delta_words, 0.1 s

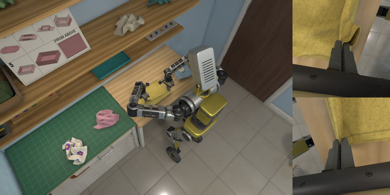R 174 1490 945, 10 96 -25, -62 25 74, 3. L -40 1435 802, 23 96 -14, 62 -26 -74, 2. Base. Camera 2303, -2 86 50, 100 3 0

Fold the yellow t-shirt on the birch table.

R left 4 down 4 away 5 tipnear 2 tipright 1 close 3 L left 9 down 14 away 12 tipnear 2 tipright 1 close 2 B500500500
